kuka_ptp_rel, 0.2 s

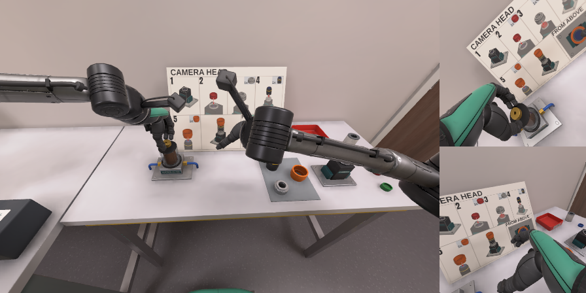R joints 77 40 -69 134 30 -102 134, 482 -48 156, 44 46 -77, 71 -70 -1, 84, tips 15 -3 125, 24 96 125, 6 96 125, -10 40 66, -22 39 60. L joints 136 52 -124 123 71 -59 72, 502 147 129, 0 0 -100, -100 7 0, 31, tips 15 -24 124, 24 -69 125, 7 -70 125, -10 -40 66, -21 -39 59. Torso joints 223. Base. Head -2 34. Camera 153 -2 429, 73 -2 -68, -3 -100 0

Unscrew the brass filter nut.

L: PTP_REL {A1 -2.24, A2 4.69, A3 1.49, A4 -2.75, A5 10.16, A6 9.01, A7 -28.60}
